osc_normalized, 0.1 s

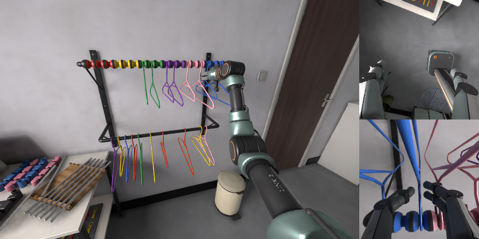R 737 -577 571, 95 -26 -20, 26 97 0, 17, tips 0 -17 146, 12 17 147, -12 16 147. L 349 399 353, 0 0 -100, 0 -100 0, 126, tips 0 75 145, 12 -74 147, -12 -74 147. Base. Head -30 23. Camera 133 -46 642, 80 -46 -39, -50 -87 0

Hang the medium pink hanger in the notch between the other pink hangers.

[-0.049, 0.013, 0.013, 0.000, 0.000, 0.000, 0.74, 0.000, 0.000, 0.000, 0.000, 0.000, 0.000, 0.000, 0.000, 0.000, 0.000, 0.000, 0.000, 0.000, 0.000, 0.000, -1.00, 0.000, 0.000, 0.000, 0.000, 0.000, 0.000, 0.000, 0.000, 0.000, 0.000, 0.000, 0.000, 0.000, 0.000]
